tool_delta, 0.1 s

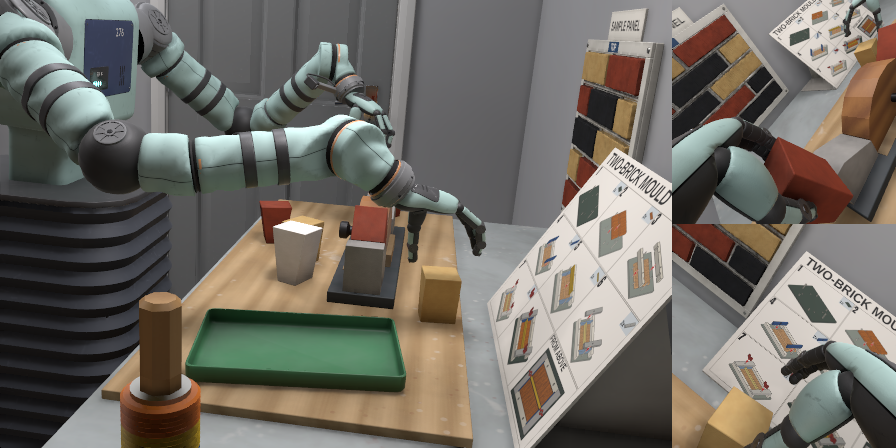R 168 287 911, 27 94 20, 96 -26 -8, 74, tips 12 -4 105, 18 83 106, 3 82 105. L 78 229 1372, 4 97 -22, -85 15 51, 45, tips 13 -11 105, 17 -68 105, 3 -68 105. Base. Camera 1268, 2 27 96, 100 -6 0

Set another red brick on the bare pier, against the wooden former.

R499501501499500500499t500500500i500500500m500500500 L515482508503512485485t503467491i500520496m500511497 B500500500
